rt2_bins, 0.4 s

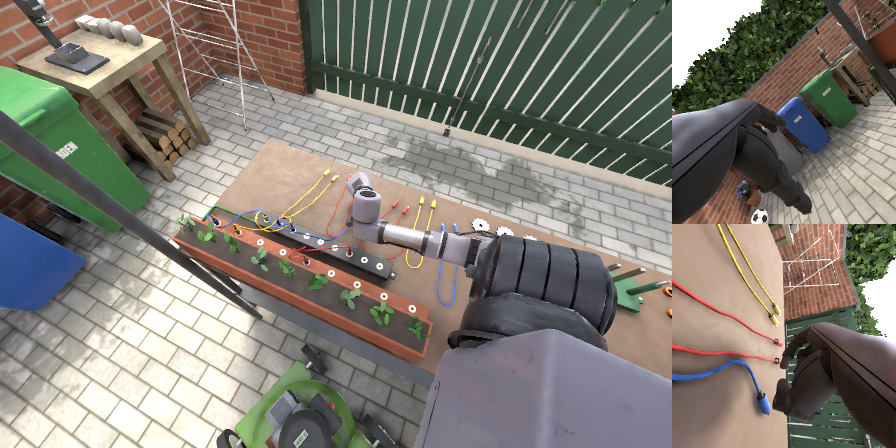R 356 -594 43, -19 -56 -81, 87 -48 13, 6, tips 16 32 108, 22 61 110, 5 44 74, -11 40 66, -27 38 60. L 416 322 138, 55 1 -83, -82 16 -54, 96, tips 15 12 123, 26 -105 124, 5 -106 125, -16 -106 122, -40 -102 103. Base. Head -63 60. Camera 190 -59 782, 23 -44 -87, -89 -45 0

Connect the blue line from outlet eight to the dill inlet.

0 124 127 124 125 130 110 239 128 128 128 128 128 128 128 128 128 128 128 128 128 128 128 128 128 128 128 128 128 0 128 128 128 128 128 128 128 128 128 128 128 128 128 128 128 128 128 128 128 128
